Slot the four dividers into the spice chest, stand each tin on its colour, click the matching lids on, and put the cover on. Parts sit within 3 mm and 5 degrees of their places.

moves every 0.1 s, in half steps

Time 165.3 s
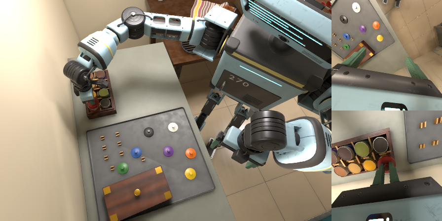C562 R427708366501600499527499404014e476644424 L562652291500600501586500449110e634623284

R482514508
hold
hold
hold
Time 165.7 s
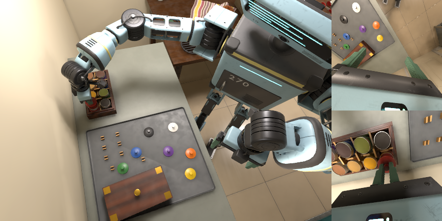C562 R425709367500600500528500404014e476645423 L562652291500600501586500449110e634623284

R503518500
R503536500
R503538500
R501528499
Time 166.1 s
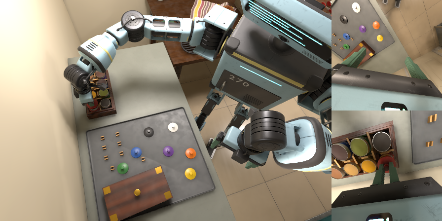C562 R425715367500600500527500404014e476647423 L562652291500600501586500449110e634623284

R501520499
R500514500
R500508500
hold
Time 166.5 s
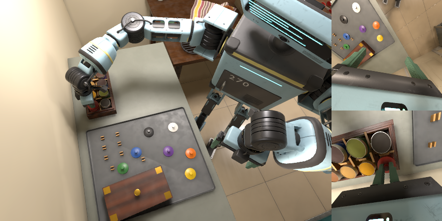C562 R425718366500600500527500404014e476648422 L562652291500600501586500449110e634623284

hold
R500512500
R500520500
R501528501
R501532501
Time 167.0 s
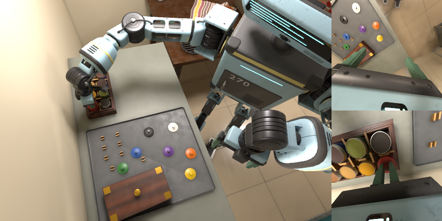C562 R425718366499600499527499404014e476648422 L562652291500600501586500449110e634623284

R501534501
hold
R501534501500500497500
hold
R501532501
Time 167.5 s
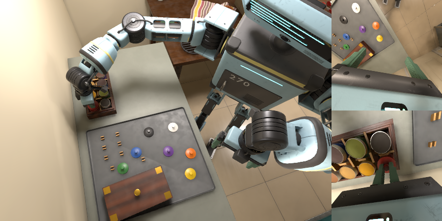C562 R425718366499600499527499404014e476649422 L562652291500600501586500449110e634624284

R501520501e500498500
R501508501
R501502501
R501498501
